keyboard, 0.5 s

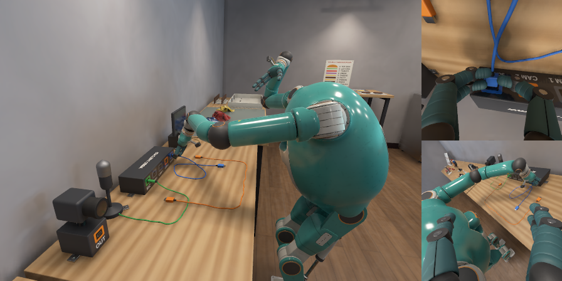R 277 118 1161, -55 49 -68, -58 37 73, 126, tips 0 -75 146, 12 74 147, -12 74 147. L -171 471 1075, -41 89 21, -25 12 -96, 11, tips 0 17 130, 12 -8 131, -12 -14 132. Base. Camera 518, 0 34 94, 100 0 0

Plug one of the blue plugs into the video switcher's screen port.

L> a4 w1 x11
